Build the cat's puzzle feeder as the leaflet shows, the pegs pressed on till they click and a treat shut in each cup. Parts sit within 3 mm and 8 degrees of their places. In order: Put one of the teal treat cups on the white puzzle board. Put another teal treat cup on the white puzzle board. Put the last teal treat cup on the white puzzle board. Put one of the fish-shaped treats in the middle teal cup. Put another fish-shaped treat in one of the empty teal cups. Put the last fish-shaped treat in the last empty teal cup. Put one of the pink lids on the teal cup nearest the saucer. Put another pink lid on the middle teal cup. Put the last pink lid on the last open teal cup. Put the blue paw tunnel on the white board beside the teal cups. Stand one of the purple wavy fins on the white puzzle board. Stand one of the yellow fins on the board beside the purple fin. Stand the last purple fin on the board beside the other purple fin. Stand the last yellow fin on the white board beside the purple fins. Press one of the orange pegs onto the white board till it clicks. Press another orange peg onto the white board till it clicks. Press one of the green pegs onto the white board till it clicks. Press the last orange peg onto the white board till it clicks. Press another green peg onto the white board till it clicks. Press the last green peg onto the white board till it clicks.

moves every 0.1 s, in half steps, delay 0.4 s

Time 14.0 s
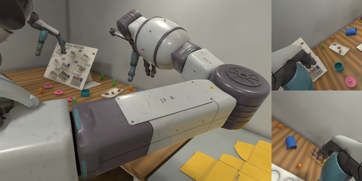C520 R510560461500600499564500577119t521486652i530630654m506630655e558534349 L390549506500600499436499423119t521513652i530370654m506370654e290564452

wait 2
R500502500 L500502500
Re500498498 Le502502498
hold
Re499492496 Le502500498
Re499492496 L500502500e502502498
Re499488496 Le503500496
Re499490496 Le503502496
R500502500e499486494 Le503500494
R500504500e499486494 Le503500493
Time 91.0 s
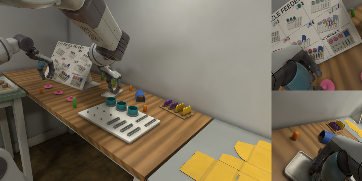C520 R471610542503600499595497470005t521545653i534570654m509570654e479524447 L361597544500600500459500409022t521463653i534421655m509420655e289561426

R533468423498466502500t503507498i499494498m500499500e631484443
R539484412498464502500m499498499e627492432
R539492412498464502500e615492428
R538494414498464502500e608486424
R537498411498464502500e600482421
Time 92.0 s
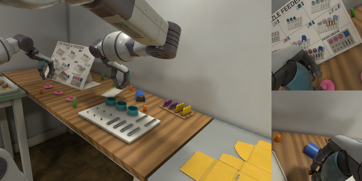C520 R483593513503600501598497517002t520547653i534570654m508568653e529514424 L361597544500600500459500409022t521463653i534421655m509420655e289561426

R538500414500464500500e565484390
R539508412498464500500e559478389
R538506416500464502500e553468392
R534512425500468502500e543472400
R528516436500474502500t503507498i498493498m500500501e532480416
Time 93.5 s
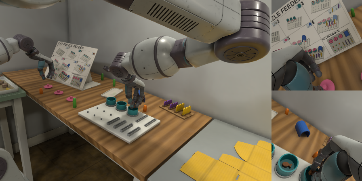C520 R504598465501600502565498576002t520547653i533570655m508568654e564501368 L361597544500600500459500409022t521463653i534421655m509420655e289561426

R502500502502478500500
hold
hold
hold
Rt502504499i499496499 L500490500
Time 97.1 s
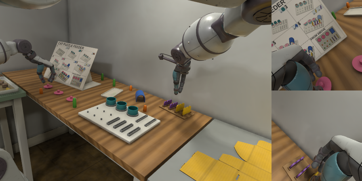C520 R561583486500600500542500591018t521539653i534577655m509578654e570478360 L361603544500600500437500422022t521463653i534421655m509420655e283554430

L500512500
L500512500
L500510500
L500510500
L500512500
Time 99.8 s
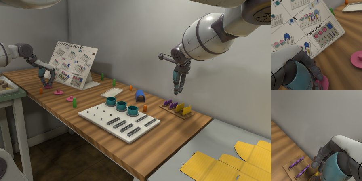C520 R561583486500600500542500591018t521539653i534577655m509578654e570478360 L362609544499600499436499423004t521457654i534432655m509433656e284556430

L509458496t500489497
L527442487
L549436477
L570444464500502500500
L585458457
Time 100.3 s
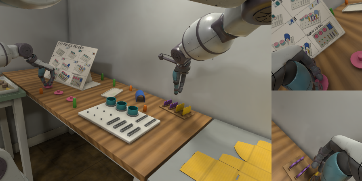C520 R561583486500600500542500591018t521539653i534577655m509578654e570478360 L362608544500600499436499423002t522454653i534431655m509432654e284555430

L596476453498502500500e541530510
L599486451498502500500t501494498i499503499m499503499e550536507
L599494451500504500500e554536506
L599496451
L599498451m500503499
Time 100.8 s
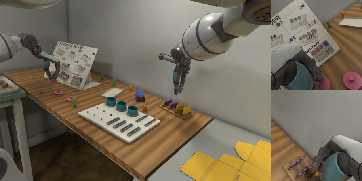C520 R561583486500600500542500591018t521539653i534577655m509578654e570478360 L376593537499600500436500423000t522449652i533435653m509435653e286556433

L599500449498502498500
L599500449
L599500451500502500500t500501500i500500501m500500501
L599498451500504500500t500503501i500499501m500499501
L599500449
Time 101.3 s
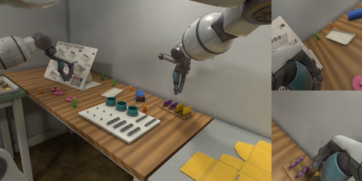C520 R561583486500600500542500591018t521539653i534577655m509578654e570478360 L403591524499600500434500424000t522448651i533435653m508436653e301566435

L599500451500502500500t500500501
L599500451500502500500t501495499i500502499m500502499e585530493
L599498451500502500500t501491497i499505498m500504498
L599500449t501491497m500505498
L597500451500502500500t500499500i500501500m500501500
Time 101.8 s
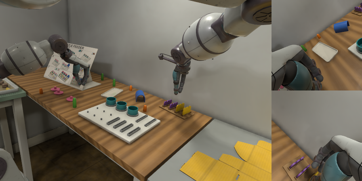C520 R561583486500600500542500591018t521539653i534577655m509578654e570478360 L429591510500600500433500426000t522451652i533434654m509436654e320574436

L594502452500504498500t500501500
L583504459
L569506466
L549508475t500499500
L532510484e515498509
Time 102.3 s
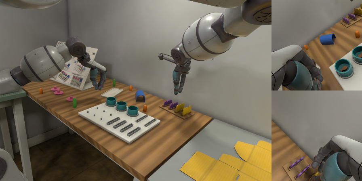C520 R561583486500600500542500591018t521539653i534577655m509578654e570478360 L456591497500600499432499427000t522449652i533435654m509437654e343581434

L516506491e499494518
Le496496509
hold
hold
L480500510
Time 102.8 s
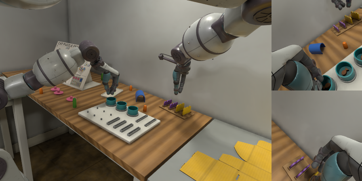C520 R561583486500600500542500591018t521539653i534577655m509578654e570478360 L473592489500600500431500428000t522450653i533435654m509437654e356582433

L455500522500498500500t500502500i500497500m500496500
L431502534500496500500t500509501i501490501m500489501
L415502541500494500500t500513500i501486501m500485501
L406500546500494500500
L404500545500494500500t500506500i500494500
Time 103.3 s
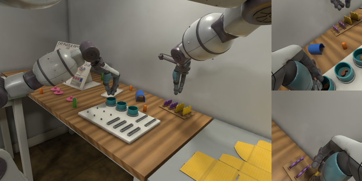C520 R561583486500600500542500591018t521539653i534577655m509578654e570478360 L472593489500600500431500428000t522450653i533435654m509437654e354582434

L402500547500492500500
L402502547500492502500
L401502549500494502500
L401502549500494500500
L401502549500492500500
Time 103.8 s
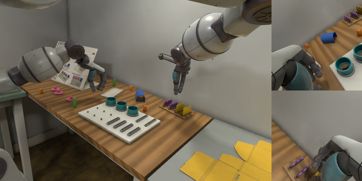C520 R561583486500600500542500591018t521539653i534577655m509578654e570478360 L449593500501600500434500425020t522462653i534421655m509422655e335579435

L402500547500492500500
L402500547500492500500
L402502547500492502500
L401504549502494502500
L401506549502494500500
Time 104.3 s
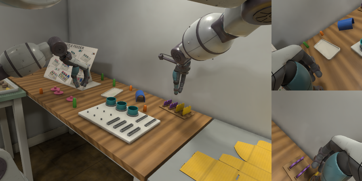C520 R561583486500600500542500591018t521539653i534577655m509578654e570478360 L423593513500600500439500420022t522463653i534421655m509421655e314573434

L402512545500492500500
L408520544500492500500
L424528537500494500500
L442534530
L464534518500498500500
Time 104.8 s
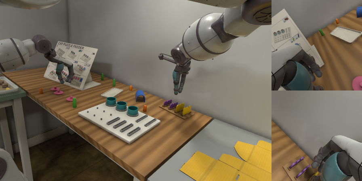C520 R561583486500600500542500591018t521539653i534577655m509578654e570478360 L396594525500600500444500417022t522463653i534421655m509421655e296564432

L482530509502498500500
L493518503
hold
L500500500
hold
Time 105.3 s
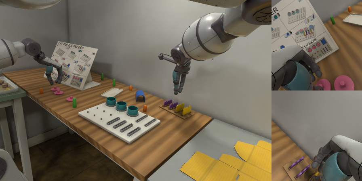C520 R561583486500600500542500591018t521539653i534577655m509578654e570478360 L378602534501600499448500414022t522463653i534421655m509421655e288559429

L500502500
L500506500
L500510500500498502500
L502512500
L502512500
L502512500
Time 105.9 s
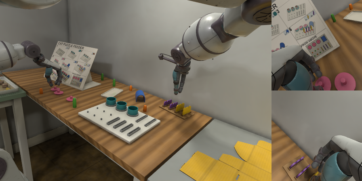C520 R561583486500600500542500591018t521539653i534577655m509578654e570478360 L377604535500600500449500414022t522463653i534421655m509421655e288559428

L500512500
L500510500
L500512500
L500512500
L500512500
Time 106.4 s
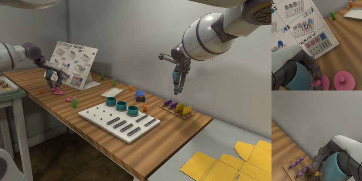C520 R561583486500600500542500591018t521539653i534577655m509578654e570478360 L377607535500600500449500414022t522463653i534421655m509421655e289560427

L500500500
hold
hold
hold
Li499499500
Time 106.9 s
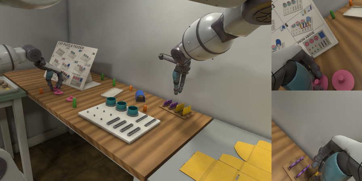C520 R561583486500600500542500591018t521539653i534577655m509578654e570478360 L378609535500600500449500414021t522463653i534422654m509421655e290561427

hold
Lt500498500i500502500m500502500
Lt500495500i500505500m500505500
L500498500498502500500m500505500
Lt499500500i500505500m500505500
L500500500500500500500t500502500i500505500m500505500
L500500500i500505500m500505500
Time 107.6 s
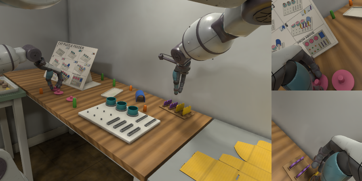C520 R561583486500600500542500591018t521539653i534577655m509578654e570478360 L378609535500600500449500414021t522463653i533421655m509422655e290561427

Li500506500m500505500
Lt500501500i500506500m500506500
Lt500499500i500502500m500501500
Lt500493499i500502499m500502499
Lt500498500i500502500m500502500
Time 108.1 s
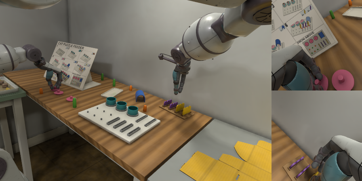C520 R561583486500600500542500591018t521539653i534577655m509578654e570478360 L377609535500600499449499414011t521461653i533429655m509430655e289561427

Li500501500m500501500
Lt500496499i499503499m500502499
Lt501491498i499505498m500503498
Li499504498
Lt501491498i499505498m500504498
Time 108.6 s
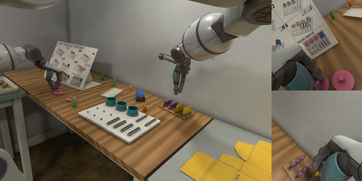C520 R561583486500600500542500591018t521539653i534577655m509578654e570478360 L377609535500600500449499414005t521459653i534433655m509434655e289561427

hold
hold
L502482498
L507462495
L525444488
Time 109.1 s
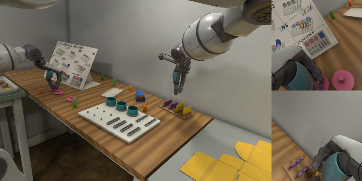C520 R561583486500600500542500591018t521539653i534577655m509578654e570478360 L377609535500600500449499414003t522458653i534435654m509435654e289561427

L545438478
L565444469
L580456462
L592472456t501490497i499506498m499505498
L594482454500498500500t501489497
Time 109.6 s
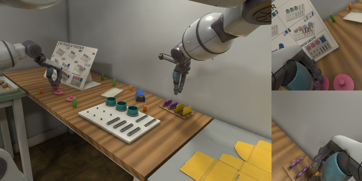C520 R561583486500600500542500591018t521539653i534577655m509578654e570478360 L380602534500600500449500414003t522458653i534435654m509435654e289560429

L594492454m499506497
L596496455i498506498
L596498453i498507498m500504498
L596498453
L594500454
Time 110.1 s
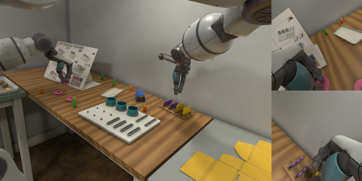C520 R561583486500600500542500591018t521539653i534577655m509578654e570478360 L401592523500600500450500414002t522458653i534435654m509436654e301566432

L594500454
L594500454
L596498455500498500500
L596500453
L596500453t502491497m500503499
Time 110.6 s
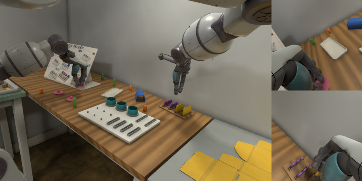C520 R561583486500600500542500591018t521539653i534577655m509578654e570478360 L427591511500600500450500413001t522457653i534435655m509436654e321576433

L592502454t502489497
L589500458e574508495
L578502462m499504498e549496519
L563506469i497508497e533492529
L545510478e523496517
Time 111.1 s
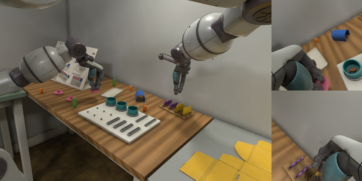C520 R561583486500600500542500591018t521539653i534577655m509578654e570478360 L452591499500600500451500413001t522457653i534435655m509436654e344582432

L529512485e512496514
L516504493e501494514
Le499496508
hold
hold
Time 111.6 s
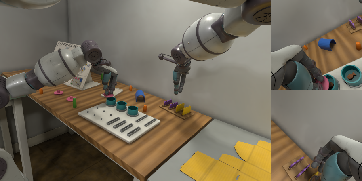C520 R561583486500600500542500591018t521539653i534577655m509578654e570478360 L471592489499600500451500413001t522457653i534435655m508436654e357582435

hold
L502504502500498498500
L503508505499498496500
L503510505499498494500
L501510504m500502499
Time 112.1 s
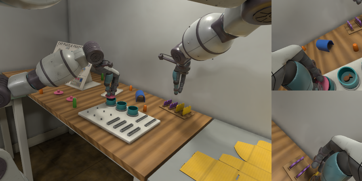C520 R561583486500600500542500591018t521539653i534577655m509578654e570478360 L473593488500600500451500413001t522457653i534435655m508437654e357581437

L500510502
L500508502
L502510500
L502510500500500498500
L500510500
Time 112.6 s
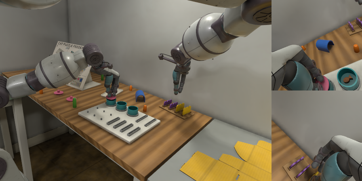C520 R561583486500600500542500591018t521539653i534577655m509578654e570478360 L474595489503600500452501412001t522457653i534435655m508436654e356581435

L498508500
hold
hold
L500500500
hold
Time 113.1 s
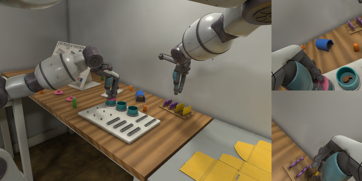C520 R561583486500600500542500591018t521539653i534577655m509578654e570478360 L474597489504600500452502412001t522457653i533435655m508436654e355582434

hold
hold
hold
hold
L500500500t501493498i499506497m500501499
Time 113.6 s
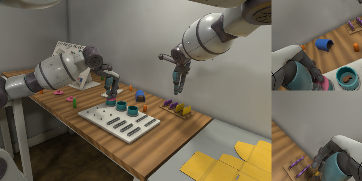C520 R561583486500600500542500591018t521539653i534577655m509578654e570478360 L474597489504600500452502412001t522457653i533435655m508436654e355582434

Lt500498500i500501500m500501500
Lt500501500i500499500m500499500
L500498500
Lt500501500i499499500m500499500
Lt500501500i499499500m500498500
Lt500504500i499496500m500495500
Lt500507500i500489500m500487500
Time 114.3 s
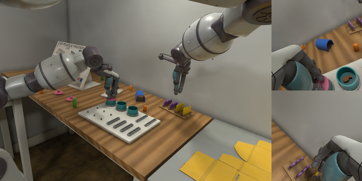C520 R561583486500600500542500591018t521539653i534577655m509578654e570478360 L474597489504600500452502412003t521458653i534434655m509436654e355582434

L500492500t500507500i500486498m500483500
L498486502i500489499
L485480505t500501500i500497500m501496501
R500500500 L467478512t500499500m501501501
L441482522500502502500t500498500
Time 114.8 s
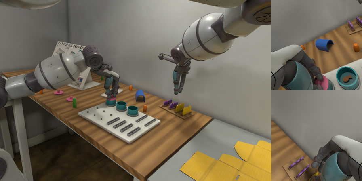C520 R561583486500600500542500591018t521539653i534577655m509578654e570478360 L474597489504600500452502412012t521462653i533428655m508430654e355582434

L419490530500504502500t500497500m500502500
L406496535t500498500i500501500
L399498538500504500500e402478512
L397500540500504502500e396472513
L397502540500504502500
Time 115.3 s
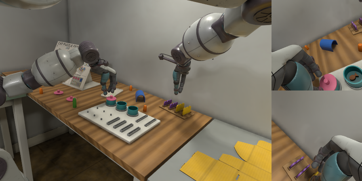C520 R561583486500600500542500591018t521539653i534577655m509578654e570478360 L467592492504600500452502413025t521465653i533420655m509420655e350581436

L397504538500504502500
L397506538500504502500
L399504540500504502500
L399504540500504500500
L397506538500504500500
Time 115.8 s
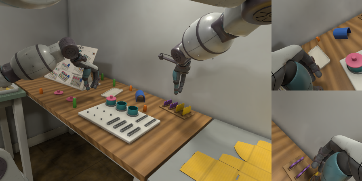C520 R561583486500600500542500591018t521539653i534577655m509578654e570478360 L440592502503600500448501414022t521463653i533421655m509421655e325575438

L397510538500504502500
L401514539500504502500
L406520535500504502500
L419530530500504502500e437450490
L439536523e455462492
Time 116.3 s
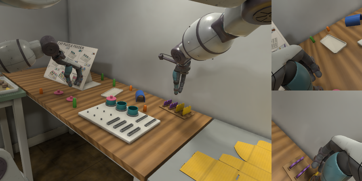C520 R561583486500600500542500591018t521539653i534577655m509578654e570478360 L413593512502600500445501417022t521463653i533421655m509421655e298563437

L463536515e476482489
L480532507500500500500e492498490
L493520503
hold
hold
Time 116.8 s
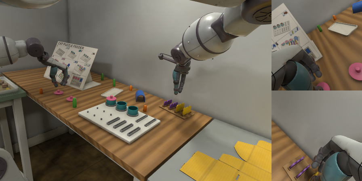C520 R561583486500600500542500591018t521539653i534577655m509578654e570478360 L390600521500600500441500419022t521463653i533421655m509421655e280550435

hold
hold
hold
L500502500
L500506498
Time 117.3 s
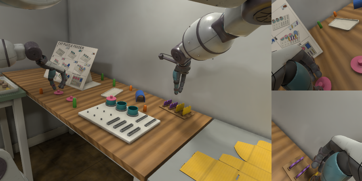C520 R561583486500600500542500591018t521539653i534577655m509578654e570478360 L388604522500600500441500419022t521463653i533421655m509421655e279549434

L500510498
L500512498
L500512500500502500500
L500512500
L500510500
L500512498
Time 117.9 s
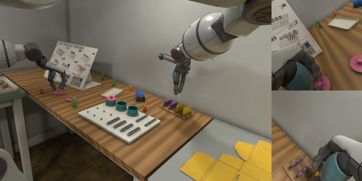C520 R561583486500600500542500591018t521539653i534577655m509578654e570478360 L388605521500600500441500419022t521463653i533421655m509421655e279550433

L500512498
L500512500
L500508500
L500500500
Li501499500
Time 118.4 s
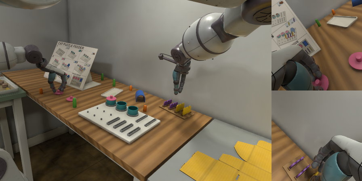C520 R561583486500600500542500591018t521539653i534577655m509578654e570478360 L388608521500600500441500419022t521463653i533421655m509421655e280550432

hold
L500500500
hold
hold
L500498500502498500500t500497500i500503500m500503500
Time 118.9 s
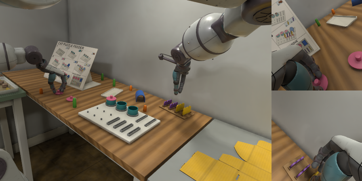C520 R561583486500600500542500591018t521539653i534577655m509578654e570478360 L388609521500600500441500419022t521463653i533421655m509421655e280551432

L500498502t500495500i500505500m500505500
Li500505500m500505500
L500500502500500502500t500495500i500506500m500505500
L500500500t500496500i500506500m500505500
Lt500496500i499506500m500505500
Lt500496500i499506500m500505500
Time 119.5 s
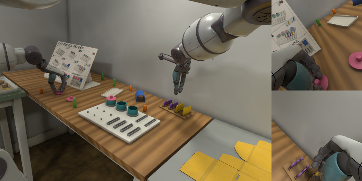C520 R561583486500600500542500591018t521539653i534577655m509578654e570478360 L388609521500600501441501419015t521460653i534424655m509424655e280551432

Lt500501500i500501500m500506500
Lt500496499i500502499m500502499
Lt501490497i499504498m499503498
Lm499501498
Lm500502498
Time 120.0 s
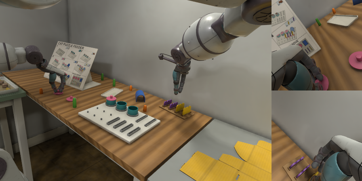C520 R561583486500600500542500591018t521539653i534577655m509578654e570478360 L388609522499600500441500419005t521456654i534431655m509431655e280551432

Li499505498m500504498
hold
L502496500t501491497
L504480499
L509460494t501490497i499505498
